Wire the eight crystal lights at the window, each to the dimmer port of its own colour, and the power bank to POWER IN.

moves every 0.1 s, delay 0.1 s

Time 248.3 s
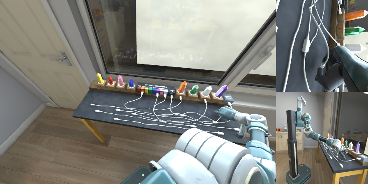C549 R655668345538581545424499565001t522536607i519558608m507545563r489543556l478542551e600608255 E465548

R499505500499500500500
R498505499
R498505499
R499499500
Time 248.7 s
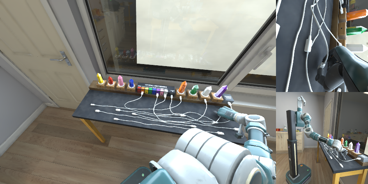C549 R655671345537581545424500565001t521536607i519558608m507545563r489543556l478542551e600608256 E465548

hold
hold
Ri506474477
hold
hold
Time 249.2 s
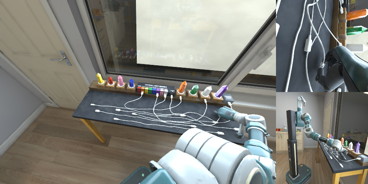C549 R655670345537581545424500565001t521536607i519558608m507545563r489543556l478542551e600608256 E465548

hold
Rt500522485i506476480
Rt499518489i505479484m500500499r500501499
Rt498514492i504482487m500501498r500501498l500500499
R498501499t498510494i503486490
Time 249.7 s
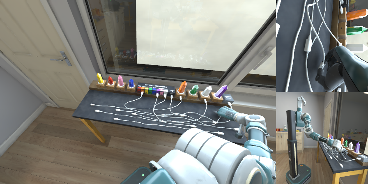C549 R655670345537581545424500565001t520535607i518557608m507545562r490544555l478542550e600608256 E465548

R498502499t497505497i502491494
R498503500t498504498i502492495m500500501r500500501
R498503500t498503499i501494496m500499501l501500501
R498503500t500503499i501495497
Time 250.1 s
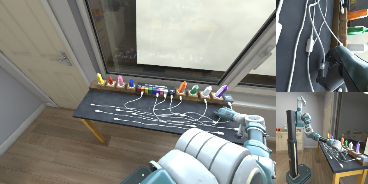C549 R655671345537581545424500565003t518534607i520556607m507546561r490544555l478542550e599609257 E465548

Ri500496498m500499501r500499501
Ri500497498m500499502r500499501l501499501
R499501501t501503499m500499503r500499502l501499502
Ri500498499m500500503
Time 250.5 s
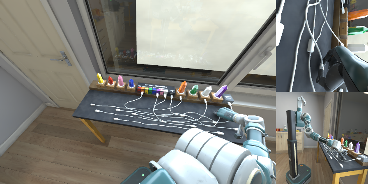C549 R655672345537581545424500565002t518533607i519557607m507544564r490543557l478541551e599609257 E465548

Rr500499502l500499502
R498499499m500500502
Rt500502499r500499501
Rt501504498i501497499m500499502r500500501l501500501
